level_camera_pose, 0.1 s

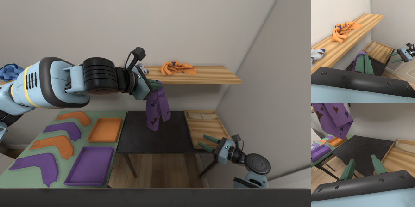R 252 515 278, -65 34 67, 72 1 69, 50. L 7 218 349, 66 47 59, 48 33 -81, 2. Base. Head 0 42. Camera 679, 0 67 74, 100 0 0
R563629319435534567572501569050 L502555337566547559548533419002 B500500500 E500500

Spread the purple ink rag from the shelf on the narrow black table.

L502555337566547559548533419003
